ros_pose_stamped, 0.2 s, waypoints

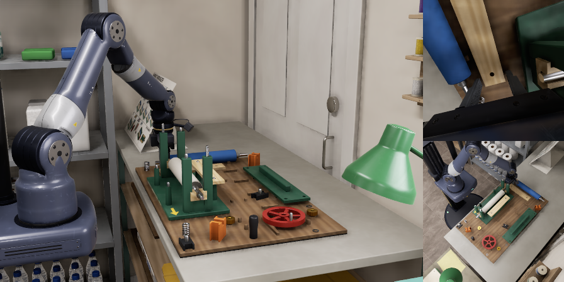R 426 324 913, 0 0 -100, 0 -100 0, 54. Base. Camera 111 -1284 1415, 28 93 -25, 96 -29 -1
pose: {position: {x: 0.4260, y: 0.3239, z: 0.9129}, orientation: {x: 1.000, y: -0.002, z: 0.000, w: 0.001}}
gripper: {position: 0.0542}
base: {forward: 0.0000, left: 0.0000, turn_left: 0.000}

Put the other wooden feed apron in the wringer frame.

pose: {position: {x: 0.4266, y: 0.3243, z: 0.9067}, orientation: {x: 1.000, y: -0.003, z: 0.000, w: -0.001}}
gripper: {position: 0.0382}
base: {forward: 0.0000, left: -0.0001, turn_left: 0.000}
